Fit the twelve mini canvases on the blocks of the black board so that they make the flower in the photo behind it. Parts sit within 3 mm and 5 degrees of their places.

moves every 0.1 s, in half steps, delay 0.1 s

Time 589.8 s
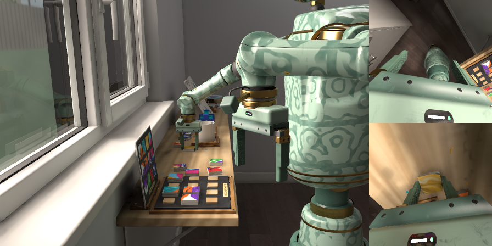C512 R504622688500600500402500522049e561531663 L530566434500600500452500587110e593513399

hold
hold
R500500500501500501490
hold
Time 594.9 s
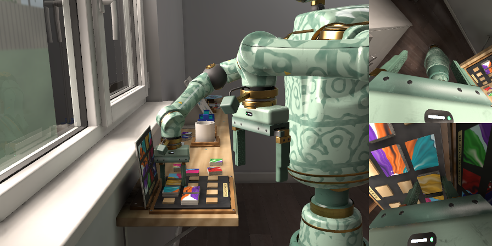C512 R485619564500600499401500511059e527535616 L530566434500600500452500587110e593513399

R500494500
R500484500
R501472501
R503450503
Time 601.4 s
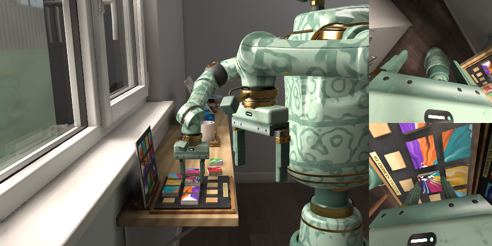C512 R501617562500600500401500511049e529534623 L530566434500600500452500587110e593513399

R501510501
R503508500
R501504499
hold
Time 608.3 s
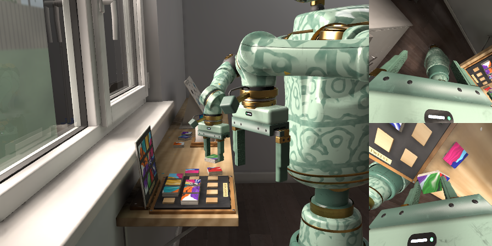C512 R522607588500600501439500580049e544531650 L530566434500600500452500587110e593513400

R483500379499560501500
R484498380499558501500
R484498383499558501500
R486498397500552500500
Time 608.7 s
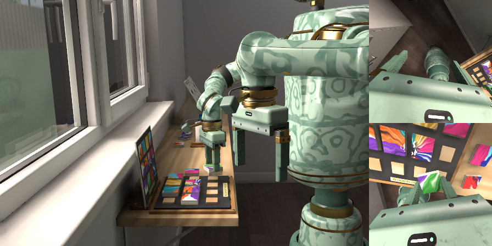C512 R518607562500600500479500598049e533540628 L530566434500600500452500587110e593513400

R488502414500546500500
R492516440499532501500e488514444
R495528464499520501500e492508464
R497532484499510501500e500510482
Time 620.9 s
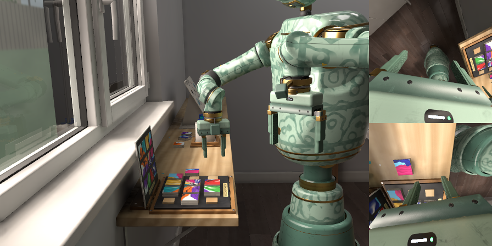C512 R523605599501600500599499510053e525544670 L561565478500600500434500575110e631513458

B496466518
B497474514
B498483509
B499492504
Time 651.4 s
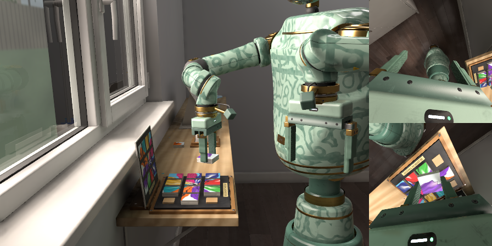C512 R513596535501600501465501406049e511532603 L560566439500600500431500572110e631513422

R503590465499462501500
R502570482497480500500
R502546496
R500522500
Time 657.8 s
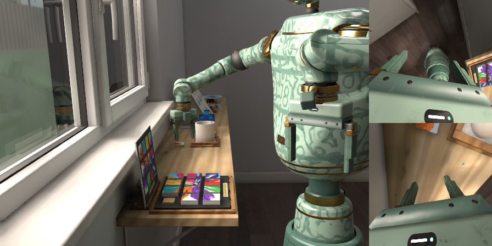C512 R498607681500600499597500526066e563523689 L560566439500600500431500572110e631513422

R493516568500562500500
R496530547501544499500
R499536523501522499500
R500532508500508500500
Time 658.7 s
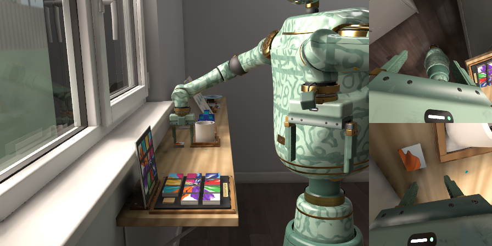C512 R497615693500600499600500491066e561529687 L560566439500600500431500572110e631513422

hold
hold
R499498499
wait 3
R501510499
R500520500
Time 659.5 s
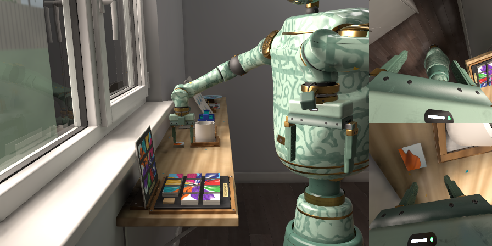C512 R496615692500600499600500491066e561529687 L560566439500600500431500572110e631513422

R496526501
R490524504
R483518505501500501500
R478510509
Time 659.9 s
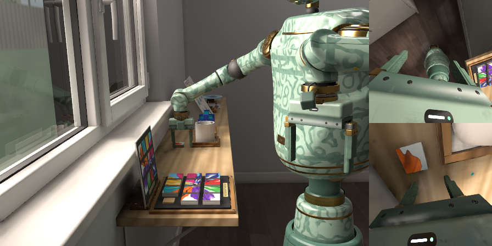C512 R494620693500600499600500491066e559534685 L560566439500600500431500572110e631513422

R478504514
R483502520
R491500532
R501500540
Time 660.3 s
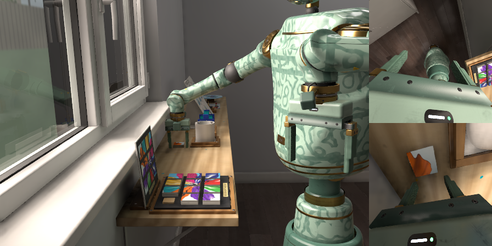C512 R490621698500600500600500491066e555537682 L560566439500600500431500572110e631513422

R505500544
R506500543
R504500531
R503500521501500499477
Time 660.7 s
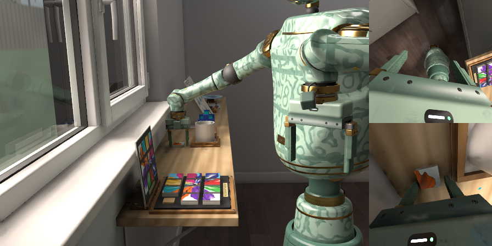C512 R491621706500600499600500491066e553538681 L560566439500600500431500572110e631513422

R501500513
hold
hold
hold
hold
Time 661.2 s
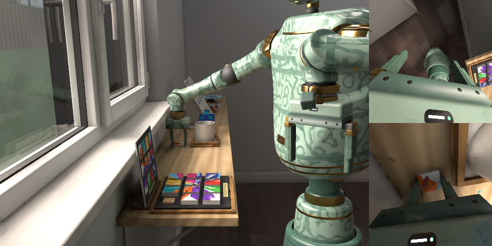C512 R491621708500600500600500491050e552538680 L560566439500600500431500572110e631513422

R500500500500500500490
hold
hold
R502496496
R503494489
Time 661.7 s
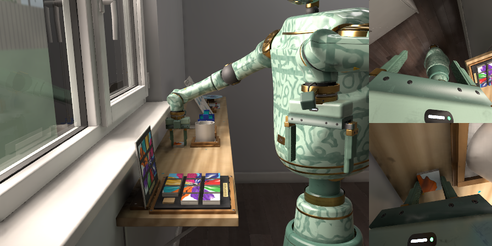C512 R491621708500600500600500491049e552538680 L560566439500600500431500572110e631513422

R505494479
R506494468
R508496455
R513496445500500500500
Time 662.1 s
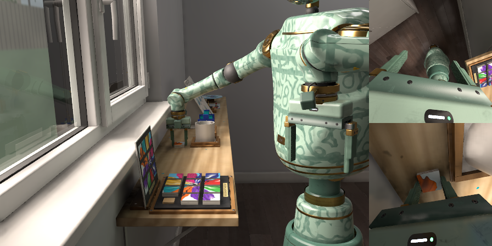C512 R492620702500600500600500491049e556535683 L560566439500600500431500572110e631513422

R520496439
R526492436500500500500
R520480442
R513466445
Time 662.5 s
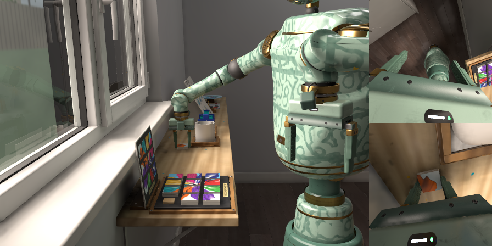C512 R497619689500600501600500491049e561530687 L560566439500600500431500572110e631513422

R507442448500492500500
R505420445500480500500
R504412435499464499500
R503420419499448499500
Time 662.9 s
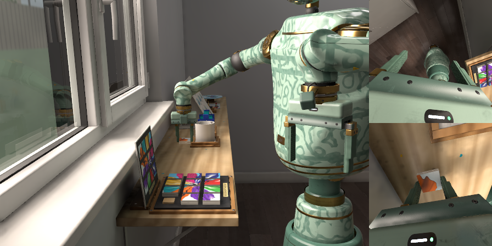C512 R498606677500600501600500501049e564522689 L560566439500600500431500572110e631513422

R504446400499436501500
R504470381499428501500
R503488374499426499500
R499496375500426500500
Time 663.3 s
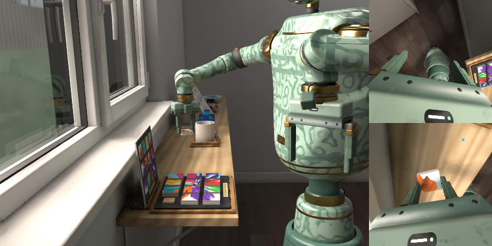C512 R499596654499600500588500547049e560525687 L560566439500600500431500572110e631513422

R496498372500426500500
R494500374500426500500
R492498373499426501500
R490498375499426501500
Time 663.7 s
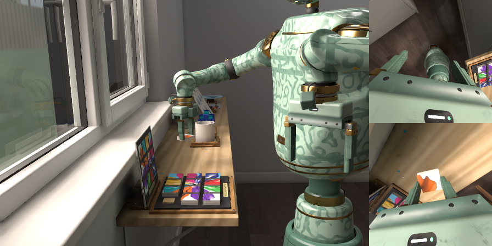C512 R499596627500600500549500587049e546536677 L560566439500600500431500572110e631513422

R490498375500428500500
R487498375500428500500
R483498373499426501500
R483498373499426501500
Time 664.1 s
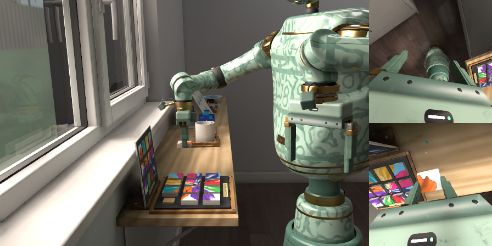C512 R496596600500600500496500600049e529541660 L560566439500600500431500572110e631513422

R482498374500426500500e429484400
R479498377500426500500e436478396
R474498375497424500500
R474500375497426500500
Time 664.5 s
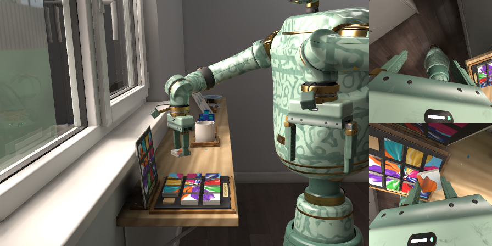C512 R492596572500600501443500582049e515537636 L560566439500600500431500572110e631513422

R471500378497428500500
R471504381499428501500
R472522391499432501500
R474542408497440500500
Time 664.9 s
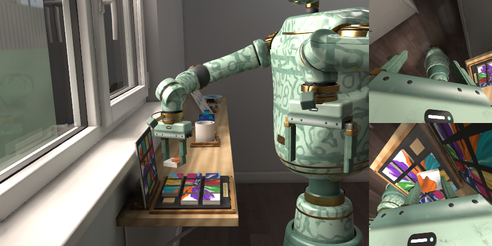C512 R486597546500600501409500541049e511533609 L560566439500600500431500572110e631513422

R480566435497456500500
R487578458497472500500
R494566481499486501500
R499544496
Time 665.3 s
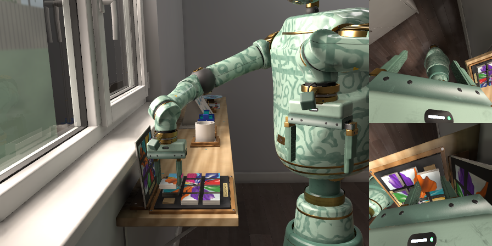C512 R482610533501600501401501512049e516538594 L560566439500600500431500572110e631513422

R501522501497500500500
R501508501
hold
hold
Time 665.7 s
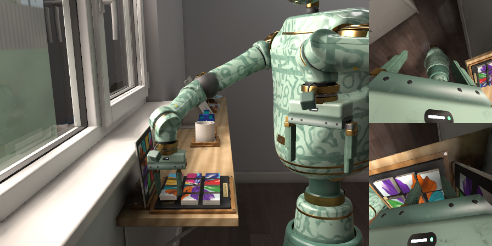C512 R482615533501600500401501511049e517540593 L560566439500600500431500572110e631513422

hold
R499504501
R499508501
R499510501
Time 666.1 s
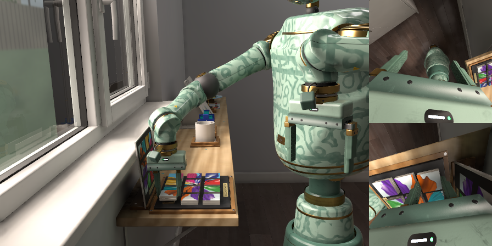C512 R481616533501600500401501512049e517541593 L560566439500600500431500572110e631513422

R500510500
R500510500
R500510500
R500510500
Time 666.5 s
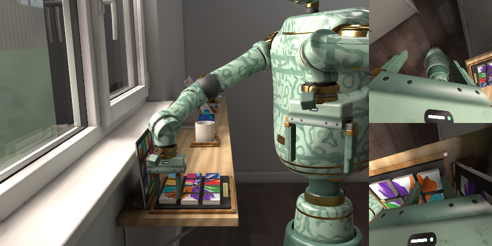C512 R481618533501600500401501512049e518542592 L560566439500600500431500572110e631513422

R501506501
R501506501
hold
hold
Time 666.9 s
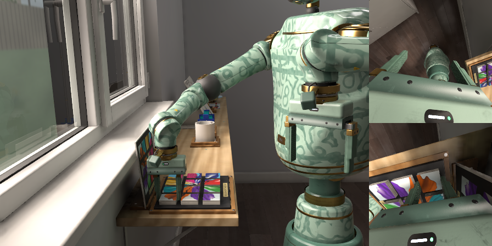C512 R481618533500600500401500512049e518542591 L560566439500600500431500572110e631513422

R501504501499500499510
R501502501499500499504
hold
R500496500
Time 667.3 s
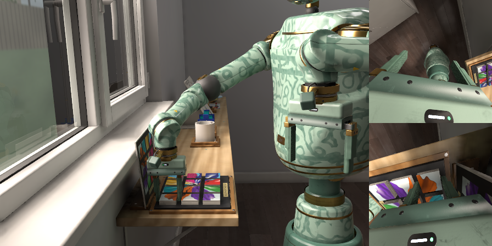C512 R481619533501600500401501512053e518542592 L560566439500600500431500572110e631513422

R500496500
R500494500
R500486500
R501472501
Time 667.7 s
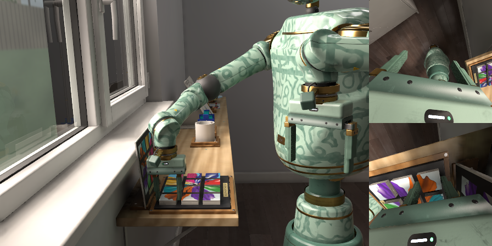C512 R481617533501600500401501512053e518541592 L560566439500600500431500572110e631513422

R503448503e485480522
R507424505e480470531
R519410515
R534406529501498501527
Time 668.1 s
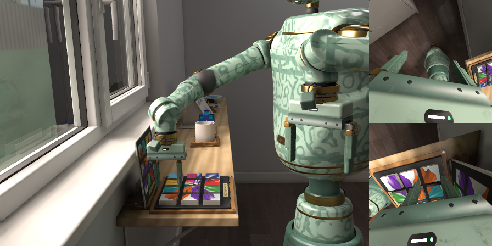C512 R483603535500600499401500512053e513535599 L560566439500600500431500572110e631513422

R554410546
R575418559
R587440570
R594464575
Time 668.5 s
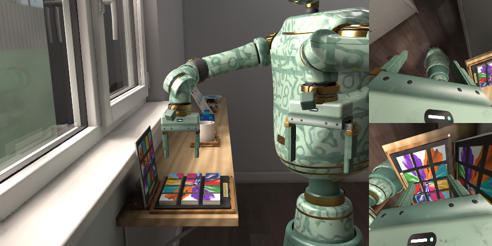C512 R497586546499600499401499511080e509527617 L560566439500600500431500572110e631513422

R595484576e510506580
R594496575
R581502564
R565502552
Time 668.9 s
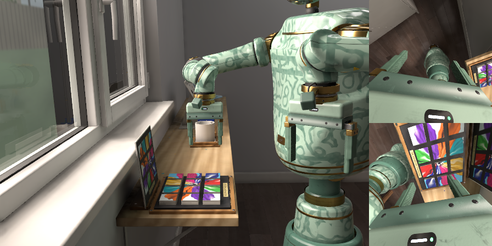C512 R516584561500600499401500511080e512528633 L560566439500600500431500572110e631513422

R546502537
R530502522
R514500509
hold
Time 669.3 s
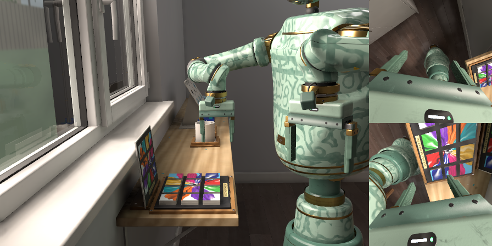C512 R523584567500600500401500511080e513529638 L560566439500600500431500572110e631513422

R501500501
hold
hold
hold
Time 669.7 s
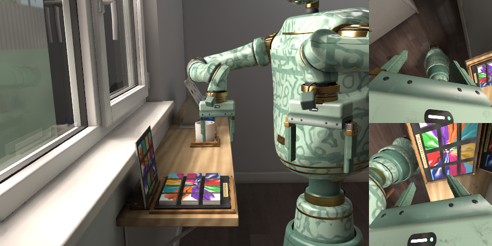C512 R523584567501600500401501511080e513529638 L560566439500600500431500572110e631513422

hold
hold
hold
hold
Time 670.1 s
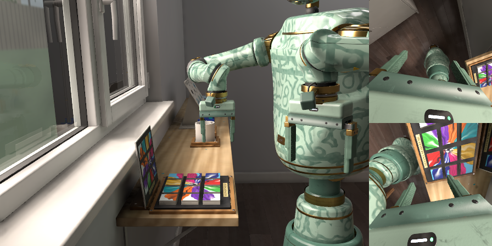C512 R523584567501600500401501511080e513529638 L560566439500600500431500572110e631513422

done
